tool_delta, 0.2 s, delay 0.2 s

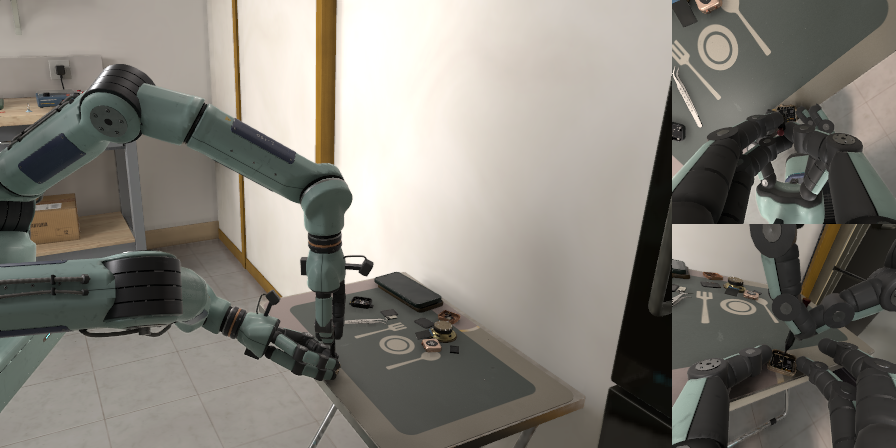R -7 644 1007, 93 34 -12, -4 -25 -97, 45, tips 0 -27 177, 15 54 178, -15 27 182. L -4 582 1005, 5 100 5, -13 5 -99, 0, tips 0 10 176, 15 -10 178, -15 1 174. Camera 668, 1 34 94, 100 -2 0

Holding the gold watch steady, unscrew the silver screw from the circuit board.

R500500500500500500485t500508498i500500500m500488497 L504506501504494404500t500481491i500526486m500510494
